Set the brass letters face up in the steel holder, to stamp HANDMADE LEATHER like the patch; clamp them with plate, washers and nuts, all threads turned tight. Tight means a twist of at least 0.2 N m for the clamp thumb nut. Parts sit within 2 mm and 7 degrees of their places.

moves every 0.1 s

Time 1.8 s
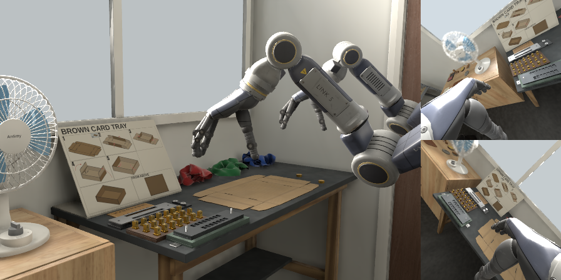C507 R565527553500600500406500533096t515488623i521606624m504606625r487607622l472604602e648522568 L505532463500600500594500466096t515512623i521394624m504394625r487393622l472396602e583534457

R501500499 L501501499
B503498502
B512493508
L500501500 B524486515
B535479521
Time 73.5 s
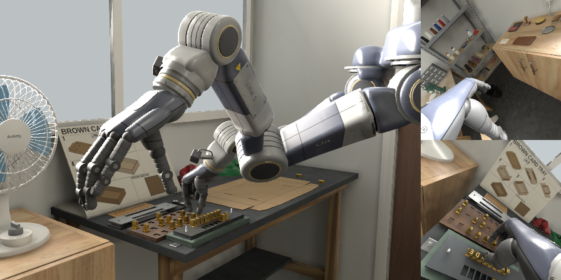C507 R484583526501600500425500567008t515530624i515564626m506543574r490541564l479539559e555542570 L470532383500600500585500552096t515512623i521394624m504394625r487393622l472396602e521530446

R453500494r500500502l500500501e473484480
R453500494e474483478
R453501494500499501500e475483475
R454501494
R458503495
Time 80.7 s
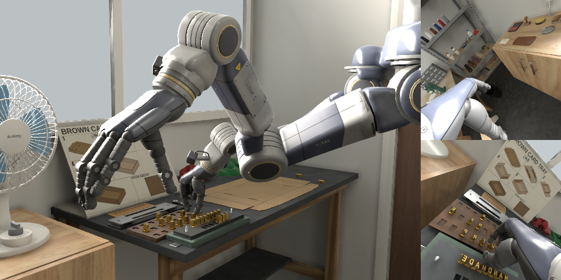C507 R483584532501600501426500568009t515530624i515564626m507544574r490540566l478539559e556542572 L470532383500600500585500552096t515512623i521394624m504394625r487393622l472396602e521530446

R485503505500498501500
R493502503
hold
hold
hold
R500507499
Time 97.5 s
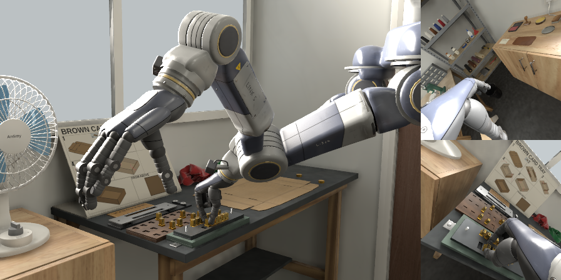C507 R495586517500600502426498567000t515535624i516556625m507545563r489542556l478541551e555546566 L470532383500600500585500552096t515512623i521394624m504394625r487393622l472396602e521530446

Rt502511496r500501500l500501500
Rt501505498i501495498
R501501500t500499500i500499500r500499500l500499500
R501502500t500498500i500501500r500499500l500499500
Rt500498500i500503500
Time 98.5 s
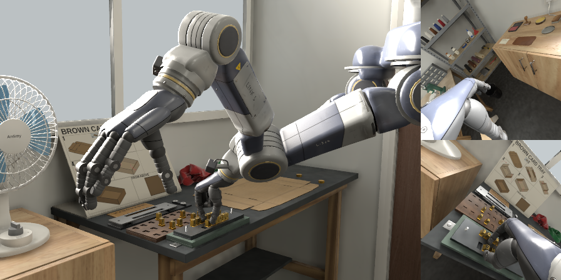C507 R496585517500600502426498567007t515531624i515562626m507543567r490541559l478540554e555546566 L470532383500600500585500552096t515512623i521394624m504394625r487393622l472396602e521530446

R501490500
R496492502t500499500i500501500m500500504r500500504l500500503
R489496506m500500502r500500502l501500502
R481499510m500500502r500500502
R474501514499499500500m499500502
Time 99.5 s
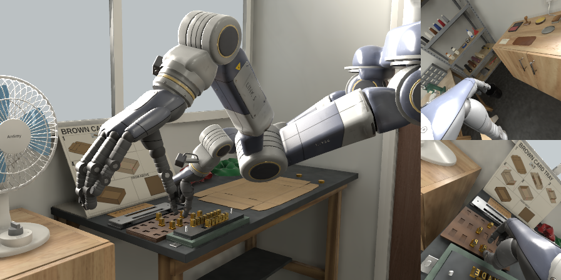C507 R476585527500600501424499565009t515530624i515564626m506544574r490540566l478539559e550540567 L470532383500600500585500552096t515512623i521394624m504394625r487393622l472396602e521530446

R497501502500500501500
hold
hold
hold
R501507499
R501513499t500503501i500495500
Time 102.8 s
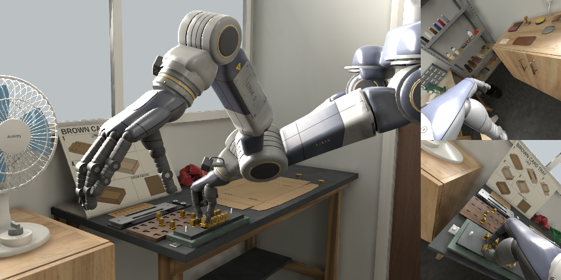C507 R493584514499600501426499567000t515535624i516556625m507545563r490543556l478541551e552544563 L470532383500600500585500552096t515512623i521394624m504394625r487393622l472396602e521529446

R501502499502499500500
R501503500
R501503500
R501504500
R501504500
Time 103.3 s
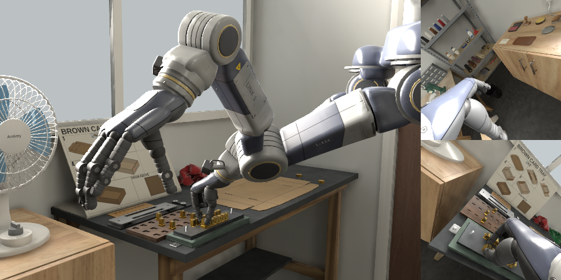C507 R493586514499600503425498566000t515535624i516556625m507545563r490543556l478541551e552545563 L470532383500600500585500552096t515512623i521394624m504394625r487393622l472396602e521529446

R501503500
hold
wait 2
R501501500t501506498i501494498
R501502500t500499500i500499500
R501503500t500498500i500501500
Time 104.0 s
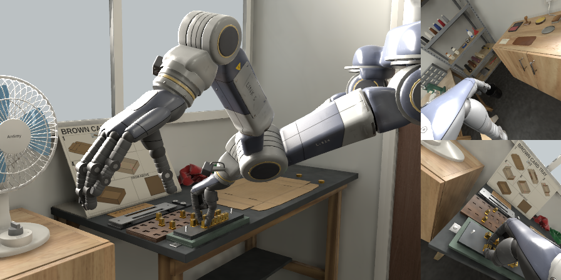C507 R493587514499600503425498566002t515534625i516557626m507545563r490543556l478541551e552545562 L470532383500600500585500552096t515512623i521394624m504394625r487393622l472396602e521529446

Rt500498500i500503500
Rt500497500i499504500
R501499500t500497500
R501497500t500498500i499503500m500500502r500499502l500499501
R501494500m500498506r500498506l501498505
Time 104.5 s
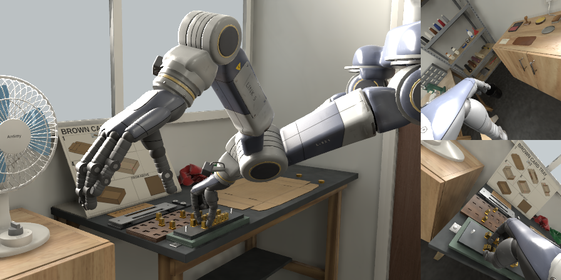C507 R493586514499600503425498566008t515530625i515561626m507545564r490542556l478541551e552545562 L470532383500600500585500552096t515512623i521394624m504394625r487393622l472396602e521529446

R501490500m500499504r500499504l501499504e495493502
R499488501t500498500i500503500m500499506r501498504l501499506
R492492507500499500500t500489500i500511500m500500505r500499505
R485497514t500481500i500519500m499500505l500500504
R477500523t500480500i500520500r500501503l500500502
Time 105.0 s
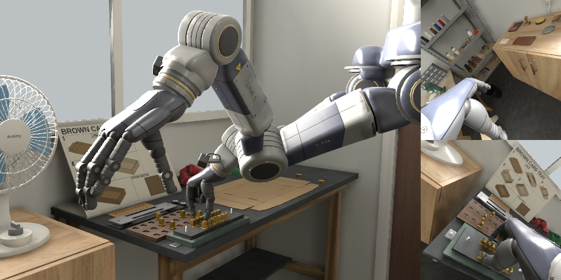C507 R489582517499600503425498566023t515520625i515574626m506544572r490540564l479539559e550542564 L470532383500600500585500552096t515512623i521394624m504394625r487393622l472396602e521530446

R471500528499499500500m500500502
R467500530r500500501e498489510
R466500530e496487508
R466500531500499501500e496489505
R466500531499498500500e495489503
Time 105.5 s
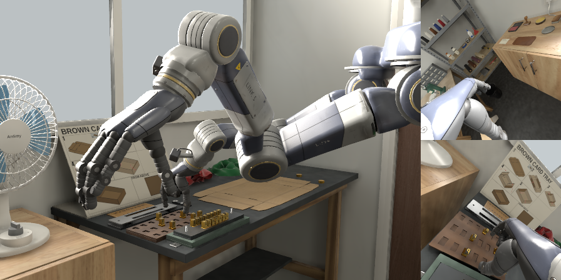C507 R470582533500600502424499565043t515507625i515586626m506544574r490540566l479539560e549537568 L470532383500600500585500552096t515512623i521394624m504394625r487393622l472396602e521530446

R466500532e493489500
R467501530e492489497
R469501528500499501500e491489495
R472500525e491489493
R479500519499499501500
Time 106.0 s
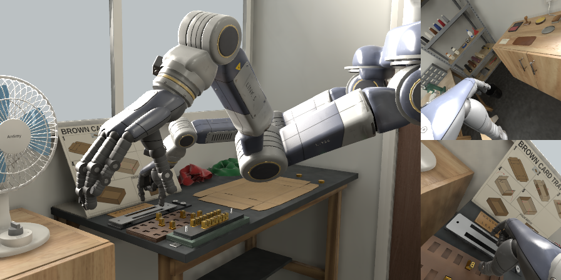C507 R452582549501600501422500563043t515507625i515587626m506544574r490540566l479539560e544530566 L470532383500600500585500552096t515512623i521394624m504394625r487393622l472396602e521529446

R485501513
R493503507
R499504501
R501503499
hold
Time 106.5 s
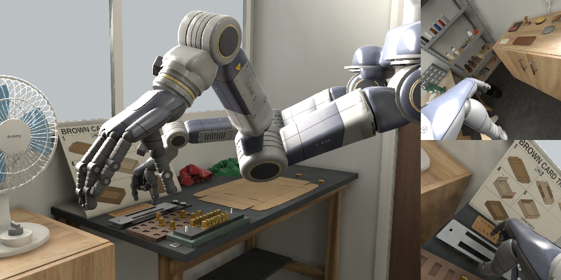C507 R448583552500600500422500563043t515507625i515587626m506544574r490540566l479539560e543529564 L470532383500600500585500552096t515512623i521394624m504394625r487393622l472396602e521529446

hold
hold
Rt500498500i501503500m499500504
Rt500492500i503510500m499503521
Rt500486500i506512500m499525542
Rt500484498i506511499m500549542
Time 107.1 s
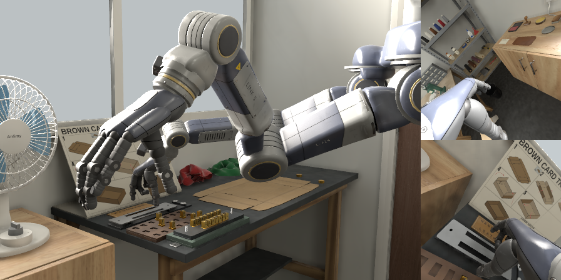C507 R448583552500600500422500563067t515495625i520598626m505557610r490540566l479539560e543529564 L470532383500600500585500552096t515512623i521394624m504394625r487393622l472396602e521529446

Ri505510498m501556525
Rm501535507
Rm501517500
hold
Rm500503500
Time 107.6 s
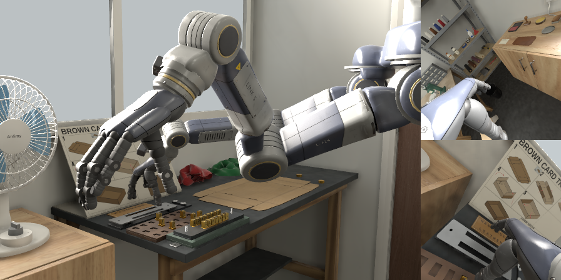C507 R448583552500600500422500563096t515488623i523606624m506606625r490540566l479539560e543529564 L470532383500600500585500552096t515512623i521394624m504394625r487393622l472396602e521529446

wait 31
R501501500t500510501i500492501m500495500
R501502500t500518501i500484501m500487500
Rt500516501i500485501m500487500
R501502500t500507500i500495500m500487500
R501502500t500503500i500496500m500495500
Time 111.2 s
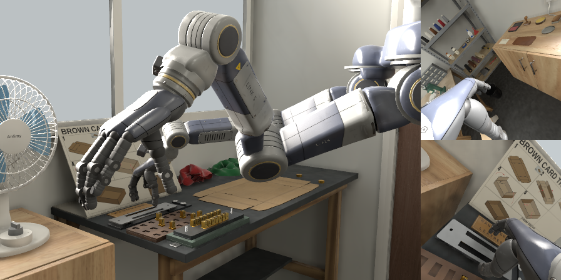C507 R448584552500600500422500563070t515505624i523590625m506591625r490540566l479539560e543529564 L470532383500600500585500552096t515512623i521394624m504394625r487393622l472396602e521529446

R501502500i501500500m500500501
R501502500500499500500t500507500i500497500m500499500
R501502500t500501500i500498500m500497500
R501502501
R501503501
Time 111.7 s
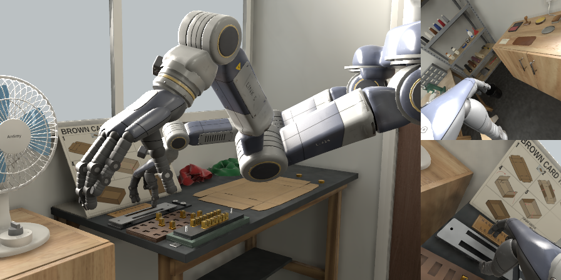C507 R448585552500600500421500562064t515508624i524587625m506587625r490540566l479539560e543530564 L470532383500600500585500552096t515512623i521394624m504394625r487393622l472396602e521529446

R501508500
R501512499
R501514500
R500514500
R501511500
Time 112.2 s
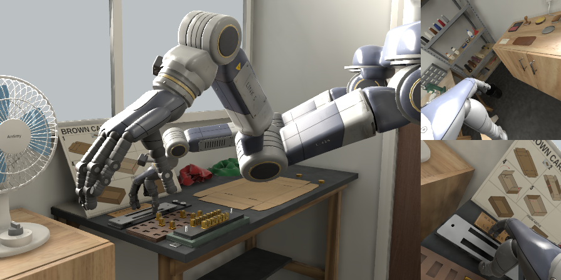C507 R448591552500600500422500562064t515507624i524587625m506587625r490540566l479539560e543532562 L470532383500600500585500552096t515512623i521394624m504394625r487393622l472396602e521529446

R501507499
R501504500
R501503500
hold
hold
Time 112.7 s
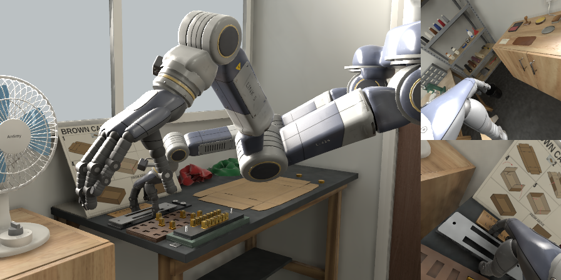C507 R448593552500600500422500562064t515507624i524587625m506587625r490540566l479539560e543533562 L470532383500600500585500552096t515512623i521394624m504394625r487393622l472396602e521529446

Rt500505500i500496500m500496500
Rt500506500i500495500m500495500
Ri500495500m500495500
Rt500505500i500495500m500495500
Rt500502500i500499500m500499500
Rt501510500i500497500m500497500r500500498l500500499
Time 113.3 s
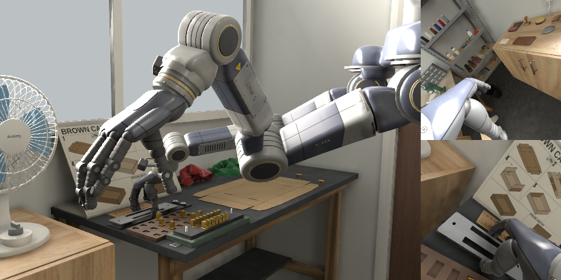C507 R448593552500600500421500562055t515511624i524582625m506582625r490540566l479539560e543533562 L470532383500600500585500552096t515512623i521394624m504394625r487393622l472396602e521529446

Rt501517499i499494500m500494499r500500497l501500497
Rt501518498i499492499m500492498r500500497
R501499500t501518497i499490499m500490498r500500497l501501497
R501495500r500500497
R501490500r500500497l500500498
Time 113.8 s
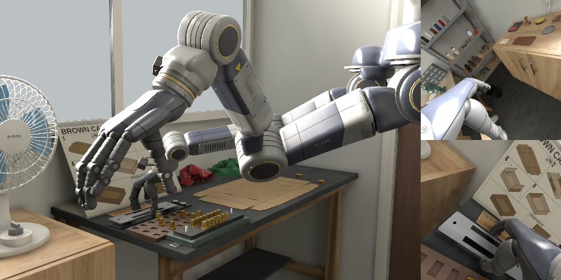C507 R448592552500600500421500562053t515514624i523582625m506582625r490540561l479540555e543533562 L470532383500600500585500552096t515512623i521394624m504394625r487393622l472396602e521529446

R504483498r500500497l500500498
R509479495e502493511
R516478491r500501498l500501498
R525481486
R536489480
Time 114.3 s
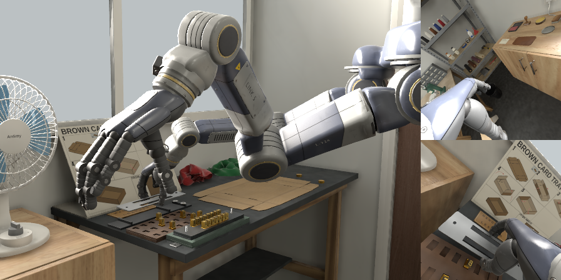C507 R456581547499600500422499562052t515514624i523582625m506582625r490541558l478541553e546532569 L470532383500600500585500552096t515512623i521394624m504394625r487393622l472396602e521529446

R545497476r500501498l500501498e518513514
R548500473e518514511
R549501473t501515498i500487499m500494499r500501499e516514507
R548501473r499502499e514514504
R547501474e512513501
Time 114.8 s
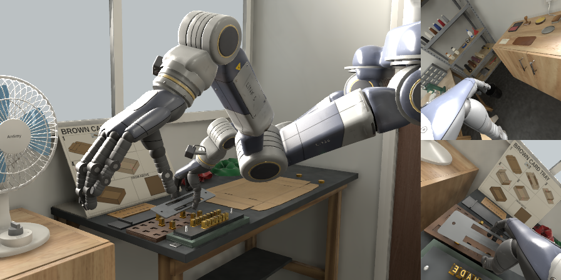C507 R483581533499600500422499562041t514518624i524577625m506572624r490543556l478542551e556540575 L470532383500600500585500552096t515512623i521394624m504394625r487393622l472396602e521530446

R541501477t502517497i499490499m500498500e509511499
R534501481e506509498
R525503486e504507497
R517504491e503505497
R509507495e502503498
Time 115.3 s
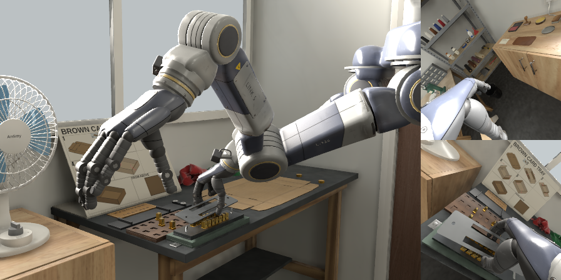C507 R497582526500600500421500562041t514518624i524577625m506572624r490543556l478542551e561545574 L470532383500600500585500552096t515512623i521394624m504394625r487393622l472396602e521529446

R504509498
R501507500
Rt503518497i498491499
hold
hold
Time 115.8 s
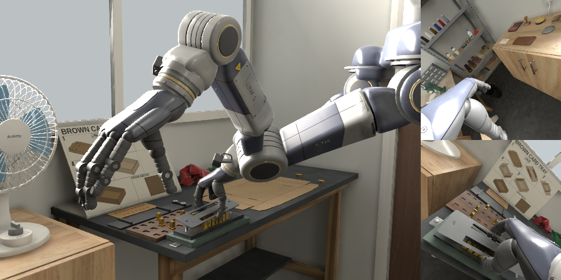C507 R497585526500600500422500562041t514519625i523577625m506572624r490543556l478542551e562546574 L470532383500600500585500552096t515512623i521394624m504394625r487393622l472396602e521530446

R501500500500505500500
R501500500500508500500
R501500500502505502500
R502501499503502503500
R502501499502500503500
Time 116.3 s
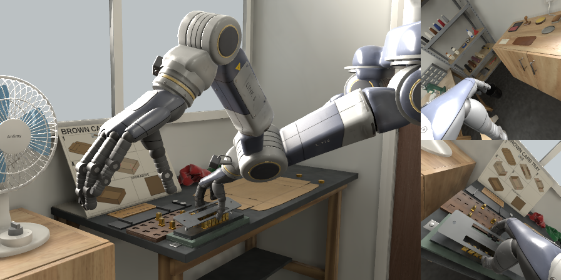C507 R497585526497600503427496568041t514519625i523577625m506572624r490543556l478542551e560547572 L470532383500600500585500552096t515512623i521394624m504394625r487393622l472396602e521530446

R501501499502500503500t503513497i499493499
R501501500t501504499i500498500m500499500
Rt500499500i500501500m500501500
Rt499498500i500502500m500502500
Rt499500500i500501500
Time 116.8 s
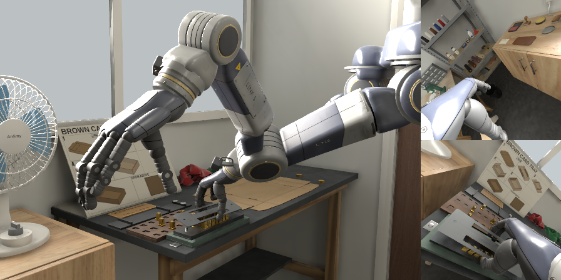C507 R497585526495600504427494568046t515516625i524580625m506574624r490543556l478542551e561547572 L470532383500600500585500552096t515512623i521394624m504394625r487393622l472396602e521530446

Rt500499500i500502500m500502500
R499501501499500499500t500495500i500504500m500505500r500499501l500500501
R498501502498500498500i500505500m500507501r500498504l500499504
R499500502498500498500t501495499i500504500m500508500l500499503
R499501502499499498500i500501500m500506500r500499507l501498505
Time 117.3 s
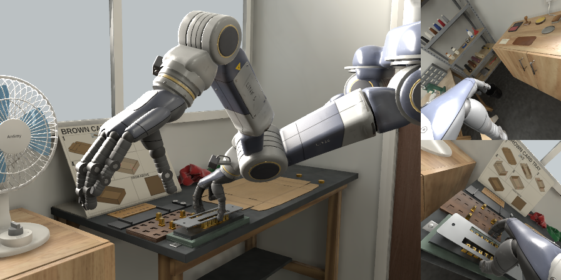C507 R497585526498600501427498568059t515509624i524585625m506583625r490541559l478541554e561547572 L470532383500600500585500552096t515512623i521394624m504394625r487393622l472396602e521530446

R499501502499498498500t501497500m500506500l500500503
R500501501499497499500t500499500m500502500r500500504l500500503
R500501501499496499500t500498500i500502500m500501500r500500502
R501501500500496500500t500499500r500500502l501500501
R501500500500497500500l501500501
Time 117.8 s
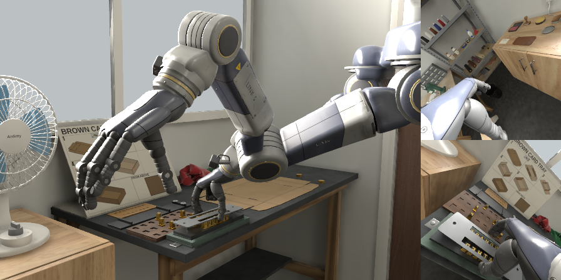C507 R496586527500600500422500563065t515506624i524586625m506587625r490541565l478540558e562547573 L470532383500600500585500552096t515512623i521394624m504394625r487393622l472396602e521530446

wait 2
Rl500499501
hold
R502501499
R503501498500503500500
R503500498500506500500e494499496
R502500499500505500500
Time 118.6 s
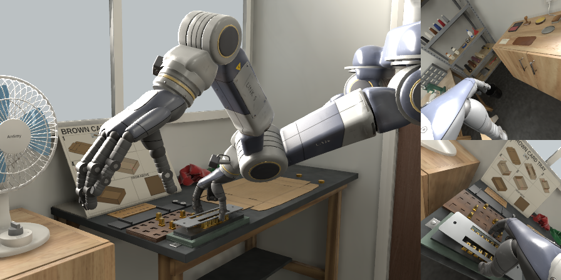C507 R497585526500600500425500566065t515506624i524586625m506587625r490541566l478539559e561547573 L470532383500600500585500552096t515512623i521394624m504394625r487393622l472396602e521530446

hold
hold
Rt500505500i500495500m500496500
Rt500506500m500495500
Rt500506500i500495500m500495500
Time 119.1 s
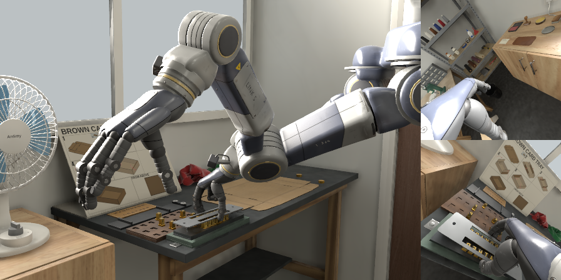C507 R497585526500600500426500567057t515511624i524583625m506583625r490541566l478539559e560546572 L470532383500600500585500552096t515512623i521394624m504394625r487393622l472396602e521530446

Rt500505500i500495500m500495500
Rt500501500i500499500m500500501
Rt500508500i500497500m500498500r500500499l501500499
Rt501515499i499494500m500494499r500500497l501501497
Rt501518498i499492499m500492498
R501500500r500500497l501500497
R501499500t501518497i500490499m500491498r500500497l500500498
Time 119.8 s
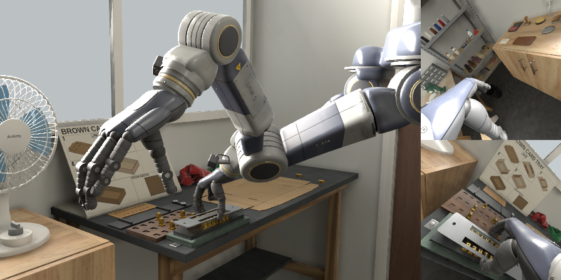C507 R497585526500600500426500567053t515513624i523581625m506581625r490541563l479540556e560546572 L470532383500600500585500552096t515512623i521394624m504394625r487393622l472396602e521530446

R500497500l500500498
Rr500500497l500501498
Rl500501498
Rt501518498r500501497l500501498
hold
